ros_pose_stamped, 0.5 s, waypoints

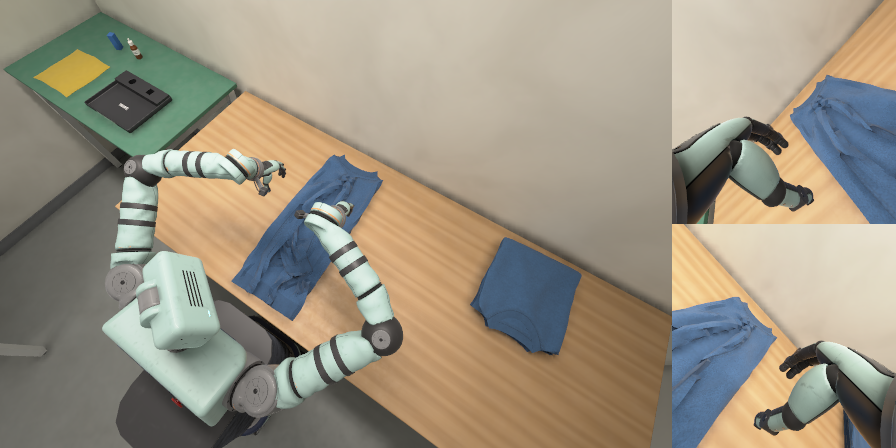R 590 -126 234, -1 0 -100, 100 0 -1, 56, tips 13 5 104, 18 74 105, 3 74 106. L 591 122 234, -1 0 -100, -100 0 1, 56, tips 13 -5 104, 18 -73 105, 3 -74 105. Base. Camera 248 -332 1048, 36 23 -90, 55 -83 1
right_pose: {position: {x: 0.5895, y: -0.1263, z: 0.2337}, orientation: {x: -0.708, y: -0.706, z: 0.004, w: 0.005}}
right_gripper: {position: 0.0563}
right_thumb: {thumb_x: 0.0131, thumb_y: 0.0049, thumb_z: 0.1044}
right_index: {index_x: 0.0180, index_y: 0.0735, index_z: 0.1053}
right_middle: {middle_x: 0.0033, middle_y: 0.0739, middle_z: 0.1056}
left_pose: {position: {x: 0.5905, y: 0.1218, z: 0.2338}, orientation: {x: 0.707, y: -0.707, z: -0.004, w: 0.004}}
left_gripper: {position: 0.0556}
left_thumb: {thumb_x: 0.0130, thumb_y: -0.0052, thumb_z: 0.1043}
left_index: {index_x: 0.0176, index_y: -0.0731, index_z: 0.1050}
left_middle: {middle_x: 0.0032, middle_y: -0.0738, middle_z: 0.1050}
base: {forward: 0.0000, left: 0.0000, turn_left: 0.000}

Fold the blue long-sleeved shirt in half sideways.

right_pose: {position: {x: 0.5874, y: -0.1264, z: 0.1603}, orientation: {x: -0.708, y: -0.706, z: 0.004, w: 0.005}}
right_gripper: {position: 0.0567}
right_thumb: {thumb_x: 0.0132, thumb_y: 0.0046, thumb_z: 0.1044}
right_index: {index_x: 0.0180, index_y: 0.0737, index_z: 0.1053}
right_middle: {middle_x: 0.0033, middle_y: 0.0741, middle_z: 0.1056}
left_pose: {position: {x: 0.5886, y: 0.1223, z: 0.1608}, orientation: {x: 0.707, y: -0.707, z: 0.000, w: 0.000}}
left_gripper: {position: 0.0560}
left_thumb: {thumb_x: 0.0131, thumb_y: -0.0050, thumb_z: 0.1043}
left_index: {index_x: 0.0176, index_y: -0.0733, index_z: 0.1050}
left_middle: {middle_x: 0.0033, middle_y: -0.0740, middle_z: 0.1050}
base: {forward: 0.0001, left: -0.0001, turn_left: 0.000}
